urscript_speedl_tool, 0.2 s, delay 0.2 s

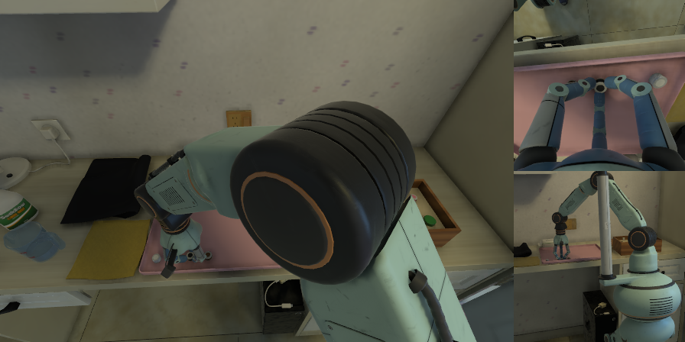R -174 595 274, 0 100 -1, -84 1 54, 16, tips 0 -15 147, 15 9 146, -14 8 146. Base. Head -3 46. Camera 617, 0 72 70, 100 0 0

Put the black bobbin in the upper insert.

speedl(in_tool([-0.012, -0.010, -0.040, 0.00, 0.00, -0.04]), a=5)
rq_move(253)
set_thumb([0.000, 0.000, 0.000])
set_index([0.000, 0.000, 0.000])
set_middle([0.000, 0.000, 0.000])
set_base([0.000, 0.000, 0.00])
set_head([0.00, 0.00])
